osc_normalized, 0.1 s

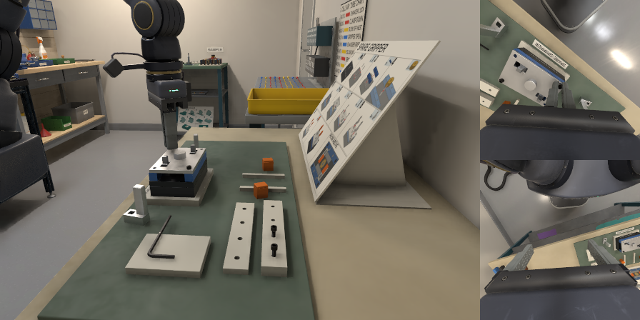R 273 -121 320, 0 0 -100, 0 100 0, 110. L 382 300 85, 0 0 -100, -71 71 0, 7. Base. Camera 693 -208 266, -29 89 -36, 95 31 -1

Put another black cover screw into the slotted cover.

[0.000, 0.000, 0.000, 0.000, 0.000, 0.000, -1.00, -0.002, 0.001, 0.000, 0.000, -0.001, -0.342, 1.00, 0.000, 0.000, 0.000]
